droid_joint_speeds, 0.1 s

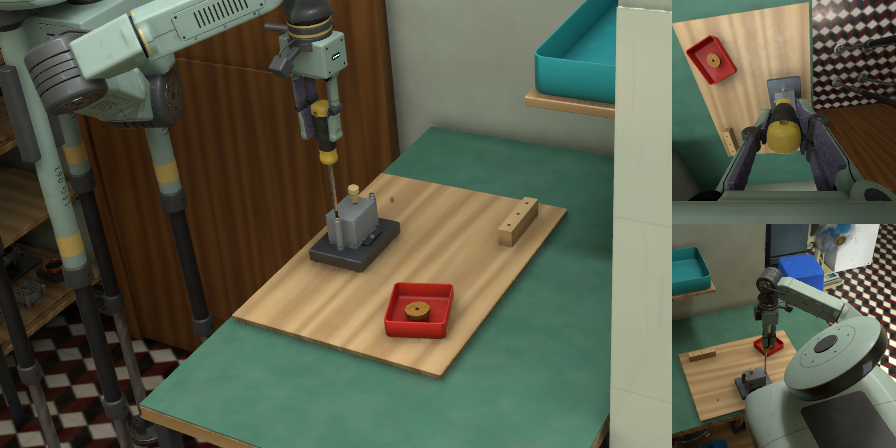R joints 69 118 -67 106 -56 102 144, 627 -46 259, 0 0 -100, -99 13 0, 31. Torso joints 610. Base. Camera 1503 -1284 1008, -49 70 -52, 85 52 -11

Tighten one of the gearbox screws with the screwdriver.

[0.01, 0.01, 0.02, 0.00, 0.01, 0.01, 0.00, 1.00, 0.000, 0.000, 0.000, 0.00]
